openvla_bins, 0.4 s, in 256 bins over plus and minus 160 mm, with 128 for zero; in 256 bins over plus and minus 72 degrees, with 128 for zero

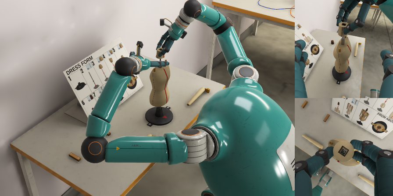R 60 -208 1635, -53 68 52, 1 -60 80, 26, tips 0 -23 145, 12 19 146, -12 21 146. L 5 -155 1507, 35 -21 91, 92 23 -30, 126, tips 0 75 145, 12 -74 147, -12 -74 147. Base. Camera 1915, 0 -80 -60

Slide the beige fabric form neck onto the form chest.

128 138 136 128 129 125 23 128 128 128 128 128 128 128 128 128 128 128 128 128 128 128 255 128 128 128 128 128 128 128 128 128 128 128 128
